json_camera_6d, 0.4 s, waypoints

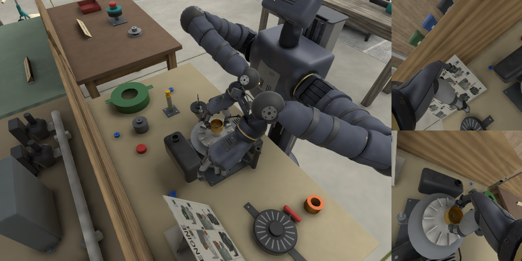R 82 -25 914, 5 65 76, -100 8 -1, 45, tips 15 16 124, 24 76 126, 6 75 126, -10 42 56, -22 42 51. L 68 101 652, 4 65 76, 91 -34 24, 96, tips 15 12 123, 23 -106 124, 6 -106 125, -10 -40 66, -21 -39 60. Base. Camera 1639, -4 -65 -76
{"right": {"position": [0.082, -0.025, 0.914], "rotation": [0.065, 0.757, -0.651, -0.997, 0.079, -0.007], "gripper": 0.045, "thumb": [0.015, 0.016, 0.124], "index": [0.024, 0.076, 0.126], "middle": [0.006, 0.075, 0.126], "ring": [-0.010, 0.042, 0.056], "little": [-0.022, 0.042, 0.051]}, "left": {"position": [0.068, 0.101, 0.652], "rotation": [-0.420, -0.680, 0.601, 0.907, -0.345, 0.243], "gripper": 0.096, "thumb": [0.015, 0.012, 0.123], "index": [0.023, -0.106, 0.124], "middle": [0.006, -0.106, 0.125], "ring": [-0.010, -0.040, 0.066], "little": [-0.021, -0.039, 0.060]}, "base": [0.000, 0.000, 0.000]}

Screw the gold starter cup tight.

{"right": {"position": [0.082, -0.023, 0.913], "rotation": [-0.666, 0.587, -0.461, -0.745, -0.484, 0.459], "gripper": 0.030, "thumb": [0.018, 0.036, 0.120], "index": [0.023, 0.064, 0.123], "middle": [0.006, 0.065, 0.123], "ring": [-0.010, 0.042, 0.056], "little": [-0.021, 0.041, 0.051]}, "left": {"position": [0.067, 0.102, 0.652], "rotation": [-0.420, -0.681, 0.601, 0.907, -0.345, 0.242], "gripper": 0.096, "thumb": [0.015, 0.012, 0.123], "index": [0.023, -0.106, 0.124], "middle": [0.005, -0.106, 0.125], "ring": [-0.010, -0.040, 0.066], "little": [-0.021, -0.039, 0.060]}, "base": [0.000, 0.000, 0.000]}
